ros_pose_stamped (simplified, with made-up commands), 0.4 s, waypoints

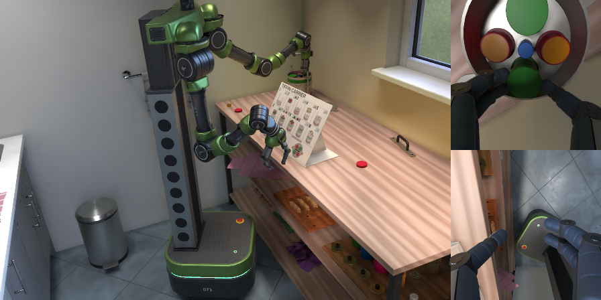R 395 -337 901, -1 0 -100, -83 -56 1, 48, tips 0 -33 146, 12 32 146, -12 32 147. L 561 733 945, 0 0 -100, 27 96 0, 40, tips 0 28 145, 12 -29 146, -12 -29 146. Base. Camera 452 -1870 1762, -15 88 -45, 99 12 -9
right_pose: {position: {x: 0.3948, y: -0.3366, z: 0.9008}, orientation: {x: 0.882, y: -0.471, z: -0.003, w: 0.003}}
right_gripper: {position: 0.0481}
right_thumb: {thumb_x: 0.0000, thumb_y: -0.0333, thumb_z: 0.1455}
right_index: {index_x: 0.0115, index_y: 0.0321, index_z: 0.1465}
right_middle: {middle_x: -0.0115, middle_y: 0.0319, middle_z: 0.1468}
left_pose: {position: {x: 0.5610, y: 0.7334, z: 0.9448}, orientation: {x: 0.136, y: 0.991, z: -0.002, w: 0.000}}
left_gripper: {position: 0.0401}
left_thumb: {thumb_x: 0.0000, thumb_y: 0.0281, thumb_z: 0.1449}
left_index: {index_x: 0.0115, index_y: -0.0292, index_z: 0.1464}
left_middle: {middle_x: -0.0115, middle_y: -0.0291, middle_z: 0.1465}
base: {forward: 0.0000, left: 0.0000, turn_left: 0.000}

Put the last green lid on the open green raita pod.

right_pose: {position: {x: 0.3951, y: -0.3365, z: 0.9008}, orientation: {x: 0.884, y: -0.467, z: 0.001, w: 0.003}}
right_gripper: {position: 0.0487}
right_thumb: {thumb_x: 0.0000, thumb_y: -0.0335, thumb_z: 0.1456}
right_index: {index_x: 0.0115, index_y: 0.0323, index_z: 0.1465}
right_middle: {middle_x: -0.0115, middle_y: 0.0320, middle_z: 0.1468}
left_pose: {position: {x: 0.5612, y: 0.7340, z: 0.9385}, orientation: {x: 0.138, y: 0.990, z: 0.002, w: 0.002}}
left_gripper: {position: 0.0255}
left_thumb: {thumb_x: 0.0000, thumb_y: 0.0180, thumb_z: 0.1425}
left_index: {index_x: 0.0115, index_y: -0.0198, index_z: 0.1444}
left_middle: {middle_x: -0.0115, middle_y: -0.0194, middle_z: 0.1445}
